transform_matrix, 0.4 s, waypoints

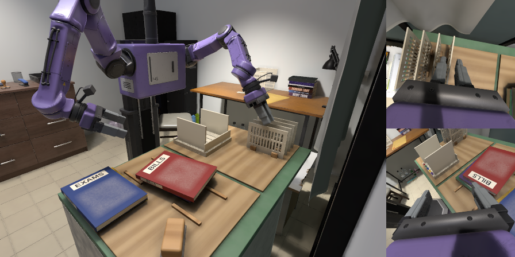R 333 -384 163, 41 77 -49, 86 -51 -9, 94. L 678 29 154, 57 2 -82, 0 -100 -3, 23. Base. Camera 938 -713 433, -60 70 -40, 76 65 0
right matrix: 0.321 0.855 0.407 0.333 0.377 -0.509 0.773 -0.384 0.869 -0.094 -0.486 0.163; gripper: 0.094
left matrix: 0.820 0.000 0.572 0.678 -0.017 -1.000 0.024 0.029 0.572 -0.030 -0.820 0.154; gripper: 0.023
base: 0.000 0.000 0.000

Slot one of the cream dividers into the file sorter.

right matrix: 0.321 0.855 0.407 0.333 0.378 -0.509 0.773 -0.384 0.869 -0.094 -0.487 0.163
left matrix: 0.819 0.000 0.574 0.680 -0.017 -1.000 0.024 0.030 0.574 -0.029 -0.818 0.127
